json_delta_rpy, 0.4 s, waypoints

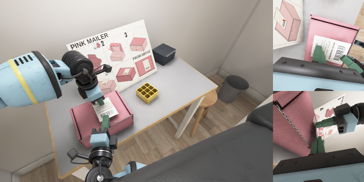R 437 -14 907, 94 -31 -13, 14 2 99, 0. L 528 -11 903, 2 -14 -99, -99 -14 0, 0. Base. Camera 159 -28 1363, 61 -24 -76, -37 -93 0

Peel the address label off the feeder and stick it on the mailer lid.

{"right": {"position": {"x": 0.2, "y": 0.0, "z": 4.3}, "rotation": {"roll": 0.3, "pitch": 0.1, "yaw": 0.0}, "grip": 0.10}, "left": {"position": {"x": 0.0, "y": -0.1, "z": -7.0}, "rotation": {"roll": 0.5, "pitch": -0.2, "yaw": 0.0}}, "base": {"forward": 0.0, "left": -0.1, "turn_left": 0.0}}
